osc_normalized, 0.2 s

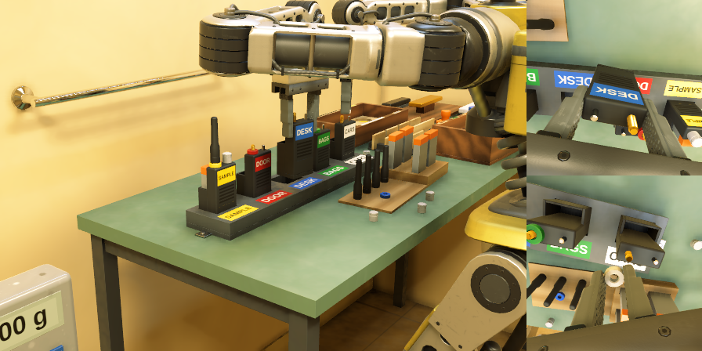R 427 -112 962, -1 1 -100, 50 -87 -1, 21. L 353 147 972, 0 1 -100, 8 100 1, 58. Base. Camera -425 1123 1276, 63 -71 -31, -75 -67 0

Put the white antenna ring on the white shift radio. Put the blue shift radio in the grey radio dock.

[0.084, -0.049, 0.016, -0.009, -0.001, 0.038, 0.99, 0.190, -0.249, -0.041, -0.005, -0.002, 0.095, 0.14, 0.000, 0.000, 0.000]
